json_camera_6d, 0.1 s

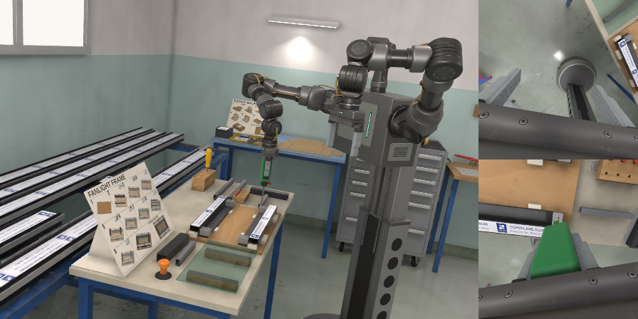R 120 56 2074, -11 96 25, -8 -26 96, 42. L 313 -38 1398, -10 96 25, -42 -27 86, 110. Base. Camera 1593, 11 -96 -25
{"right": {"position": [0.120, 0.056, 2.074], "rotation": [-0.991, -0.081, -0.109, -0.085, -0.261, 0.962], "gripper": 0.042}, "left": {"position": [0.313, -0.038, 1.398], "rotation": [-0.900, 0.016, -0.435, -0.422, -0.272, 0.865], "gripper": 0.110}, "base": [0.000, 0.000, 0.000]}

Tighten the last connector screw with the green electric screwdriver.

{"right": {"position": [0.099, 0.044, 2.078], "rotation": [-0.992, -0.079, -0.101, -0.078, -0.255, 0.964], "gripper": 0.032}, "left": {"position": [0.313, -0.038, 1.398], "rotation": [-0.900, 0.016, -0.435, -0.422, -0.272, 0.865], "gripper": 0.110}, "base": [0.000, 0.000, 0.000]}
